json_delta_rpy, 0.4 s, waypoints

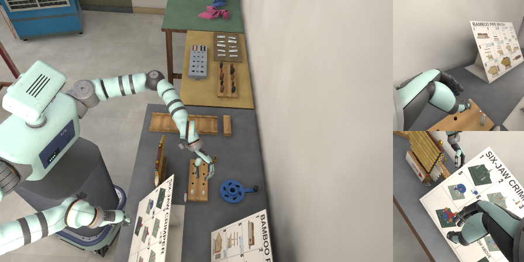R 503 -162 123, 0 1 -100, 85 53 0, 21, tips 13 22 104, 18 56 105, 4 56 105. L 706 134 107, 10 -67 -74, -99 -12 -3, 22, tips 13 -22 105, 18 -56 105, 4 -57 105. Base. Camera 837 -374 1063, -20 59 -78, 93 37 5

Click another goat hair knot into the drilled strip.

{"right": {"position": {"x": -0.2, "y": 0.3, "z": -0.2}, "thumb": {"thumb_x": 0.1, "thumb_y": -0.6, "thumb_z": -0.2}, "middle": {"middle_x": 0.0, "middle_y": 0.1, "middle_z": 0.0}}, "left": {"position": {"x": 16.8, "y": -1.0, "z": -42.8}, "rotation": {"roll": -5.9, "pitch": 1.2, "yaw": 7.8}, "thumb": {"thumb_x": 0.0, "thumb_y": 0.9, "thumb_z": 0.0}, "index": {"index_x": 0.0, "index_y": -0.2, "index_z": -0.1}}, "base": {"forward": 0.0, "left": 0.1, "turn_left": 0.0}}
